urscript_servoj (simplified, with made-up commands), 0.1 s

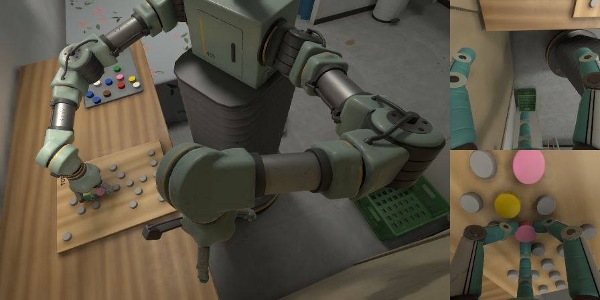R joints 82 14 -98 59 -119 92 15, 613 -105 811, 0 0 -100, -100 -6 0, 23, tips 0 -19 144, 17 10 144, -17 10 144. L joints 117 52 -103 93 -115 121 -91, 494 331 1079, 0 0 -100, 0 -100 0, 142, tips 0 82 147, 71 -41 147, -71 -41 147. Torso joints 338. Base. Camera 557 441 1574, -37 -37 -85, -66 75 -4
right: servoj([1.4369, 0.2493, -1.7155, 1.0274, -2.0739, 1.6086, 0.2549])
right: rq_move(214)
right: set_thumb([0.000, -0.019, 0.144])
right: set_index([0.017, 0.010, 0.144])
right: set_middle([-0.017, 0.010, 0.144])
left: servoj([2.0423, 0.9044, -1.7909, 1.6251, -2.0025, 2.1143, -1.5862])
left: rq_move(0)
left: set_thumb([0.000, 0.082, 0.147])
left: set_index([0.071, -0.041, 0.147])
left: set_middle([-0.071, -0.041, 0.147])
set_torso([0.338])
set_base([0.000, 0.000, 0.0000])

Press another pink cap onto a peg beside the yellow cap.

right: servoj([1.4130, 0.2353, -1.7190, 0.9937, -2.0736, 1.5918, 0.2422])
right: rq_move(202)
right: set_thumb([0.000, 0.015, 0.121])
right: set_index([-0.024, -0.014, 0.105])
right: set_middle([0.023, -0.013, 0.106])
left: servoj([2.0396, 0.8982, -1.7931, 1.6127, -2.0019, 2.1135, -1.5926])
set_base([0.000, 0.000, 0.0005])
